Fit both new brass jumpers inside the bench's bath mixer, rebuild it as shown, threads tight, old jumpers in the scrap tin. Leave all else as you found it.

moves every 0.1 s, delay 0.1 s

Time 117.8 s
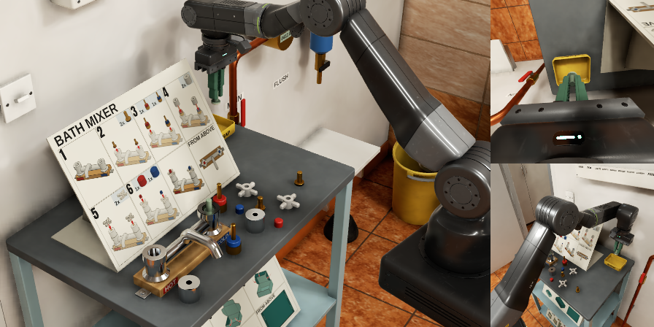C534 R480733670497600494442493419010e543646605

R487529508
R495519502
R499508499
hold
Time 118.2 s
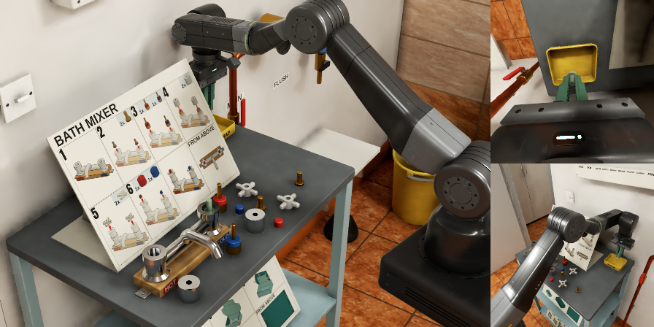C534 R475744673497600494442494419010e537657610

R501500499
hold
hold
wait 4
R500505499
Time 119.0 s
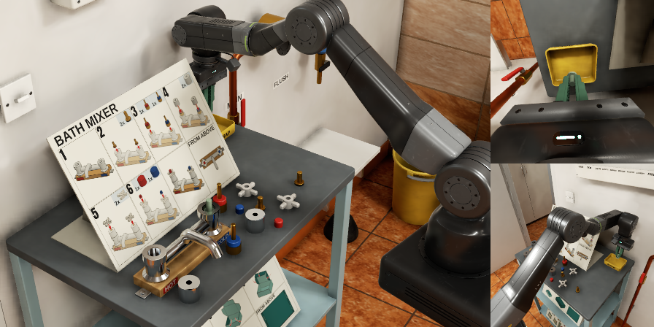C534 R475745673497600495442494419010e536657610

R500513500
R500519500
R501520500
R501515499
